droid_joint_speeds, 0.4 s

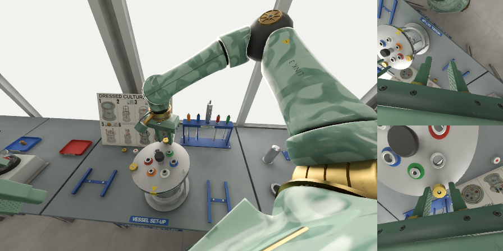R joints 125 30 -128 107 130 -74 136, 452 -154 1039, 1 1 -100, 79 61 1, 34. L joints 130 52 -105 127 -87 89 -150, 350 154 1163, -1 -25 -97, 26 93 -24, 34. Torso joints 366. Base. Head -34 42. Camera 126 -46 1410, 62 -41 -66, -55 -83 0

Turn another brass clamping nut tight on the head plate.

[-0.30, 0.16, 0.41, 0.00, -0.11, -0.41, -1.82, 0.69, 0.00, 0.00, 0.00, 0.00, 0.00, 0.00, 0.00, 0.69, 0.000, 0.000, 0.000, 0.000, 0.00, 0.00]
